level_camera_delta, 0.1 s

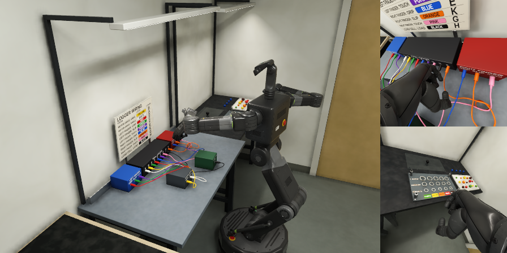R 594 928 2333, -16 99 -7, -38 0 92, 17, tips 17 24 106, 17 69 108, 6 43 74, -10 40 66, -22 39 60. L -73 1007 1924, 15 96 23, 91 -22 34, 17, tips 17 -25 106, 17 -69 107, 6 -43 74, -10 -40 66, -21 -39 60. Base. Camera 1947, 0 43 90, 100 1 0

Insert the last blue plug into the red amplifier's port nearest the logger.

R500500500500500500501t500500500i500500500m500500499r500500500l500500500 L512487479495534504499t500500500i500500500m500500499r500500500l500500500 B500500500
